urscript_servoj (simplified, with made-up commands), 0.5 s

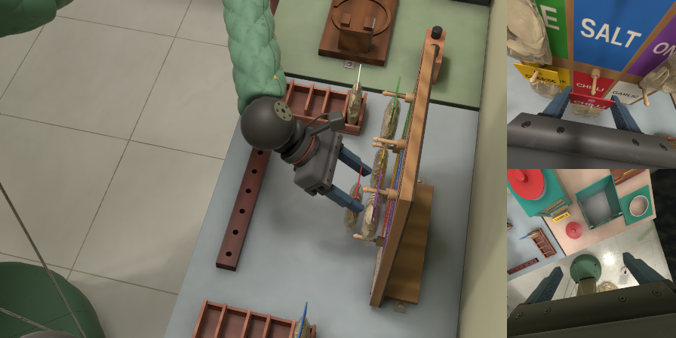R joints 131 50 -108 105 -61 97 -127, 694 -257 1227, 0 0 -100, 0 -100 0, 110. L joints 77 70 -88 127 28 -69 81, 756 376 886, 79 15 -60, 18 -98 0, 69. Torso joints 567. Base. Camera 902 -349 1950, -25 52 -81, 90 43 -1
right: servoj([2.2949, 0.8659, -1.8838, 1.8312, -1.0720, 1.6987, -2.2173])
right: rq_move(0)
left: servoj([1.3526, 1.2287, -1.5404, 2.2124, 0.4844, -1.1957, 1.4110])
left: rq_move(95)
set_torso([0.567])
set_base([0.000, 0.000, 0.0000])

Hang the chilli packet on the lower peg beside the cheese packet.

left: servoj([1.3495, 1.1965, -1.5301, 2.1512, 0.4868, -1.1851, 1.3896])
left: rq_move(97)
set_base([0.000, 0.000, 0.0004])
